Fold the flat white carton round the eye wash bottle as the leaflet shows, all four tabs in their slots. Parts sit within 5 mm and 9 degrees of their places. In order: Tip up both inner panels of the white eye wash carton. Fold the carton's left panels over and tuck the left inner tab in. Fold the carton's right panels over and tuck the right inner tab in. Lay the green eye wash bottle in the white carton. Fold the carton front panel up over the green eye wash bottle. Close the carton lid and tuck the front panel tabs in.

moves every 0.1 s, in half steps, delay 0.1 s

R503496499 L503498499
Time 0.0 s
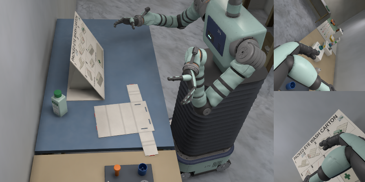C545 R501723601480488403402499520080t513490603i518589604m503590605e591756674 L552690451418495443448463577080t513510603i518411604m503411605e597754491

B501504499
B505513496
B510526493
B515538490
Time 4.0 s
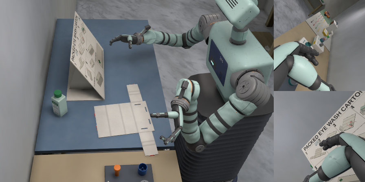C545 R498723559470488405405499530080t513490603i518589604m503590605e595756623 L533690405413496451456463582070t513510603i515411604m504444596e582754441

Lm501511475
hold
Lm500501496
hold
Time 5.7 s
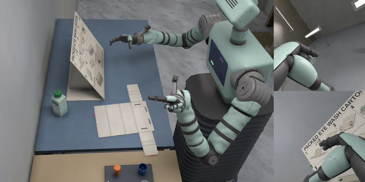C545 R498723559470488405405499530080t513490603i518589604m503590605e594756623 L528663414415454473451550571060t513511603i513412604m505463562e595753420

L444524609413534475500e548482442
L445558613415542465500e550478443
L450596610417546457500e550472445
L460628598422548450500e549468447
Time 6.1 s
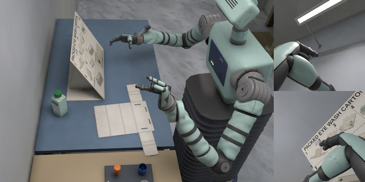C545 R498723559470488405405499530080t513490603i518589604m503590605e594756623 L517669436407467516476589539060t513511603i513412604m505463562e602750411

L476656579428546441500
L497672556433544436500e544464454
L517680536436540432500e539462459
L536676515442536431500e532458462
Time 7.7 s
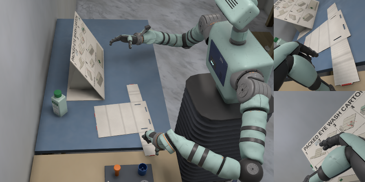C545 R498723559470488405405499530080t513490603i518589604m503590605e594756623 L534766442494600508560510420060t513511603i513412604m505464562e615724389

hold
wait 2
L502494500
hold
hold
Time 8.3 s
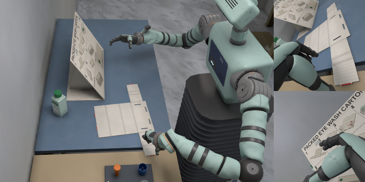C545 R498723559470488405405499530080t513490603i518589604m503590605e594756623 L534766442494600507560509420060t513511603i513412604m505464562e615724389

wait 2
Ri499500500m500489500
Ri497500500m500467492
Ri496500500m501452473
Ri496500500m502459461
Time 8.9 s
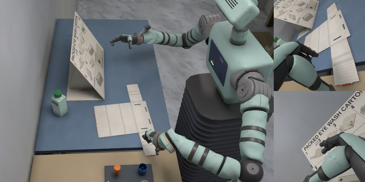C545 R498723559470488405405499530071t513490603i515589604m503559598e594756623 L534766442494600507560509420060t513511603i513412604m505464562e615724389

Rm502478465
hold
hold
hold
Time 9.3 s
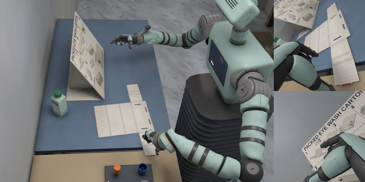C545 R498723559470488405405499530060t513490603i513588604m505537563e594756623 L534766442494600508560509420060t513511603i513412604m505464562e615724389

Rm500500499
R502496498496498499500
R504494493491494496500
R505494485484490491500
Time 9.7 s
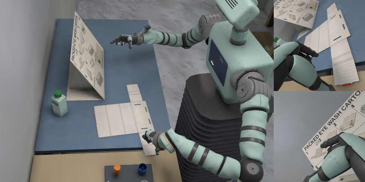C545 R498722558472487405404500529060t513489603i513588604m505537563e594756623 L534766442494600508560509420060t513511603i513412604m505464562e615724389

R504492478474486485500e488496498
R505490475467484481500e484494501
R505488473460480476500e481494502
R502490472453478470500e478494500
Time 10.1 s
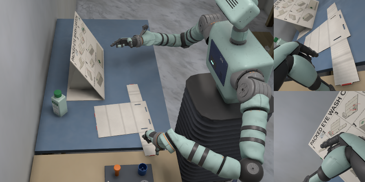C545 R499720552481466408403521513060t513489603i513588604m505537563e591755623 L535766442494600508560509420060t513511603i513412604m505464562e615724389

R497490473448476463500e476492499 L502496502
R495494475443476456500e473490501
R491498476439476449500e471490500
R482506478436476442500e469488500
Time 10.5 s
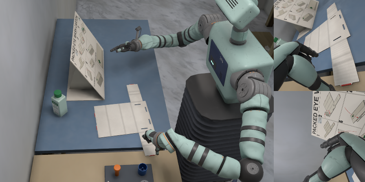C545 R498719548481439423413546485060t513489603i513588604m505537563e587754623 L534766443494600507560509420060t513511603i513412604m505464562e615724389

R475520481436478434500e467486502
R469534482435482426500e467484502
R464548485436486420500e465480503
R464566487440490413500e465478503
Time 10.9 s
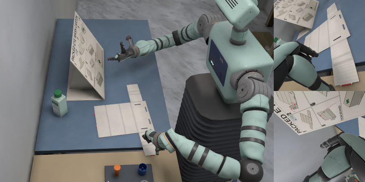C545 R490724544453425454449566445060t513489603i513588604m505537563e580751623 L534766443494600507560509420060t513511603i513412604m505464562e615724389

R466584487443494407500e465476503
R471596490446500404500e464474505
R478596500450508402500e466472506
R483584515452516405500
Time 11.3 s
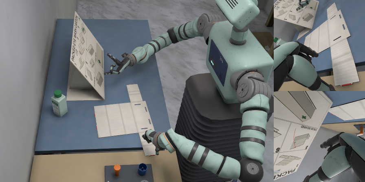C545 R481745542411460480494554416060t513489603i513588604m505537563e574748623 L534766443494600507560509420060t513511603i513412604m505464562e615724389

R490564529453522409500 L502496500
R500548533458526414500e478466516
R511536529461528417500e481468515
R524532523463526417500e483468515
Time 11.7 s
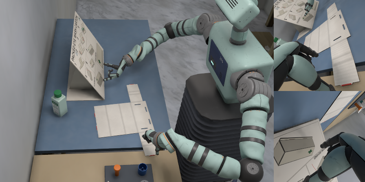C545 R480763550405530503503517402060t513489603i513588604m505537563e568740626 L534766443494600507560509420060t513511603i513412604m505464562e615724389

R538526514467522420500e485470513
R547520507470520425500e487472512
R553512502475516430500e488472510
R558504497479512433500e488474510
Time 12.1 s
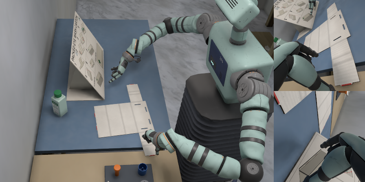C545 R489769552432573504492498400060t513489603i513588604m505537563e567735628 L534766443494600508560509420060t513511603i513412604m505464562e615724389

R558498495482510437500e488476508
R556492495485508444500e491480506
R552486494487506453500e493482505
R548484495488504459500e495486505
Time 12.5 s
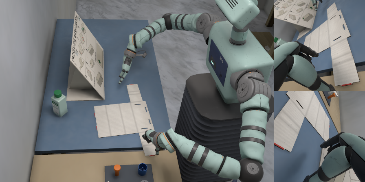C545 R504769551475597496481491402060t513489603i513588604m505537563e565729631 L534766443494600508560509420060t513511603i513412604m505464562e615724389

R540484496491504465500e495488503
R531484496493502472500e494492501
R523486496496500481500e496494499
R515492499498500487500
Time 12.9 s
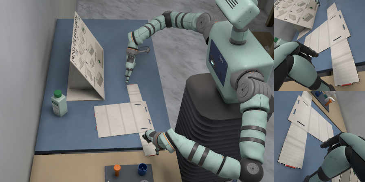C545 R511766550495599491477490403060t513489603i513588604m505537563e564727632 L534766443494600508560509420060t513511603i513412604m505464562e615724389

R508494500
hold
hold
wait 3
R504496501
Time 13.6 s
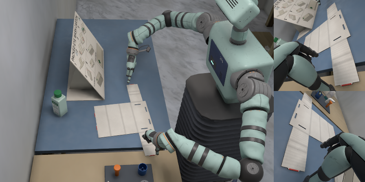C545 R512766550498600491477491403060t513489603i513588604m505537563e564726632 L534766443494600508560509420060t513511603i513412604m505464562e615724389

hold
R502496500
hold
hold
R502506500t500503501i500496501 L502506500t500497501i500504501
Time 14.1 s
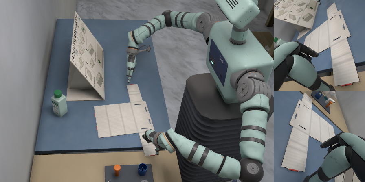C545 R512766550498600491477491403060t513489603i513588604m505537563e564726632 L534766443494600507560509420060t513511603i513412604m505464562e615724389

R502516498t500508501i500491498 L502516500t500492501i500509498
R503530496t500511497i500488493 L504530501t500489497i500512493
R503540496t500512493i500490490 L504540501t500489493i500510490
R503542495498500502500t500511487i500491487 L504542499t500489487i500509487
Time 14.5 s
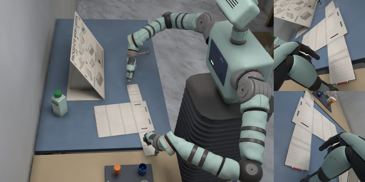C545 R513771549498600491477491403044t513499604i513575602m505537563e564728631 L535771443495600508560509420044t513501604i513425602m505464562e616726390

R503538496t500510489i500498494 L504538501t500490489i499502494
R503530496t500504493i500497495 L504530503t500495493i500503495
R502522498500500500500t500504496i500497498 L502524502t500496496i500503498
R502518498t500501500i500498500 L502518502t500499500i500502500
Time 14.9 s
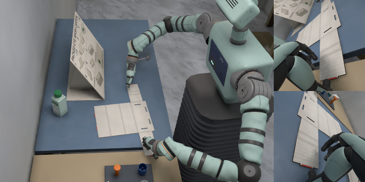C545 R513780548498599490477490403031t513509592i513570592m505537563e566734629 L535780443495600508559509420031t513491592i513430592m505464562e617731393

R502514498t500508499i501492498m500500498 L502512502t500492499i501507499m500500498
R502510498t500502500i500499500m500499500 L502508502t500498500i500501500m501500500
R502506498 L502506502t500499499m500500501
R502504498m500500501 L502504500m500500501
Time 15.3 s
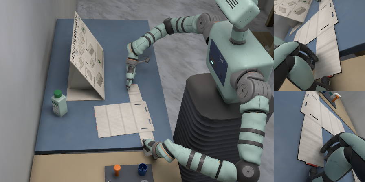C545 R513783548498599490477490403024t513514591i513565591m505537562e567736628 L535783443495600508560509420024t513486591i513435591m505464561e617733394

R502504500t500498500 L502502500
hold
Rt501498500 Lt500502500
Rt501497500
hold
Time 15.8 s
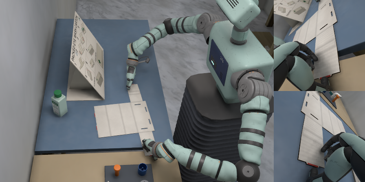C545 R513783547498600490477490403026t513513590i513567592m505537563e567736628 L535783443494600507560509420025t513487590i513433592m505463562e617734394

R502502500 Lt501503501
R503500496 L499498504
R504498493t502497501 L500496510
R504496491 L500496510
R504498493 L500496508
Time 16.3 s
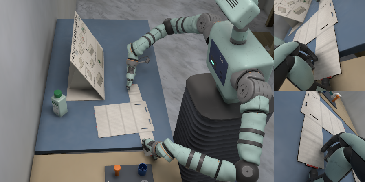C545 R513783546498600491477490403028t513511591i513567592m505537563e566736627 L535783444495600507559509420028t513489591i513433592m505463562e616734394

R505498497t501499500 L501498506
R505498497 L501498504
R502494498t501501500 L502494502t501499499
R502490498 L502488502t501498499
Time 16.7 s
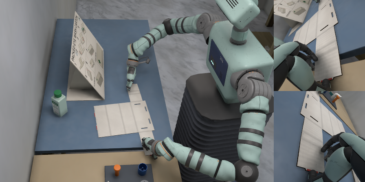C545 R513783546498600490477490403030t512509591i513567592m505537563e566736627 L535783445495600507559509420029t513491591i513433592m505463562e616734394

R502484498t502502499 L501482504
R503480496t502503499 L501480506t501497499
R504476493 L500476508
R504474491t502504498 L500474510t502496499
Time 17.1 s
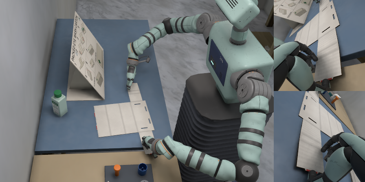C545 R513780546498600490477490403030t513509592i513567592m505537563e565734628 L535780445495600507559509420029t512490591i513433592m505463562e615732393

R504474489t502505498 L500476512
R505476485 L497478514t503496498
R506478481t503505498 L496478518t503495498
R506480481t503505498 L496480520
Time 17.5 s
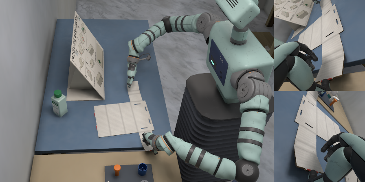C545 R514775544497600491477490403028t512511591i513567592m505537563e563732628 L534775447494600507559509420028t512489591i513433592m505463562e614730393

R504484480t503504498 L496484520
R504488478 L496488520t502498499
R506490479 L496490520
R505494483 L496492518t502500500
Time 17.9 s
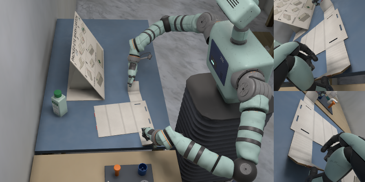C545 R515771540498600490477490403024t515515589i513567592m505537563e561731626 L533771451495600507559509420024t514486589i513433592m505463562e611729393

R501500496t501499500 L501500504
R498506512t501498501 L504506491t501501500
R498510520t500497501 L506508481t501502501
R498510522t499497501 L506508479t500502501
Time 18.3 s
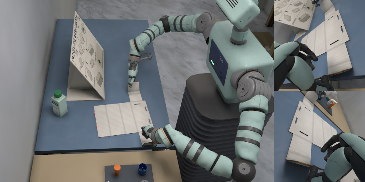C545 R515771540498600490477490403024t515515589i513567592m505537563e561731626 L533771451495600507559509420024t515486589i513433592m505463562e611729393

R498506522t499497501 L507504477
R498494522t498498501e511500508 L506500479504500503500t498501500e516506499
R502462513496506499500t498499500 L507496483512500511500
R507434497493512496500t499500500 L507492487523500517500
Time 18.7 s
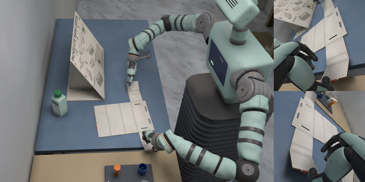C545 R514771545498599490477489403027t514511591i513567592m505537563e564730630 L534773446493599510559512420026t514488590i513433592m505463562e617730392

R514438468487520495500 L507492487529500520500
R526460440483526495500 L507494487528500522500
R531476427481528494500 L506492489528500522500
R532484423479530494500e498554461 L504492489528500522500
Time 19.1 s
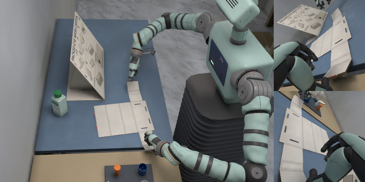C545 R517760536499598480461481410027t513511591i513567592m505537563e562731628 L535771444478593530555537425027t513488590i513433592m505463562e627737395

R532486423479530494500e502568449 L504492489528498522500
R534488423481530494500e506572440 L504492491528500522500
R534488421481530494500e510574429 L504492493528500522500
R532490421479528494500e518576420 L503492495526498522500
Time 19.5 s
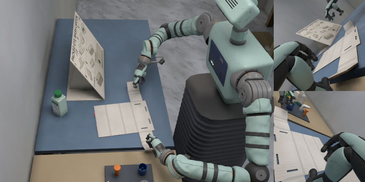C545 R524758518497594466440471425027t513511591i513567592m505537563e563746615 L535769442464579549547561436027t513488590i513433592m505463562e633748403

R528496422479528494500e528576410 L502494498518498514500
R526500422481530494500e538572403
R524506419481530494500
R522510419481530494500
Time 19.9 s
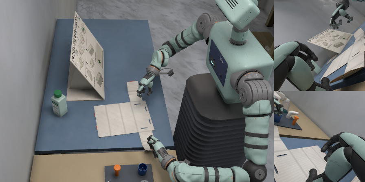C545 R530757499493588453424465445027t513511591i513567592m505537563e571762594 L535768441457570557542571444027t513488590i513433592m505463562e634751406

R522512421481530494500e556542403
R522514421481528494500e534522421
R519524424481528494500e518508438
R518534432481528494500e530510443 L500496502
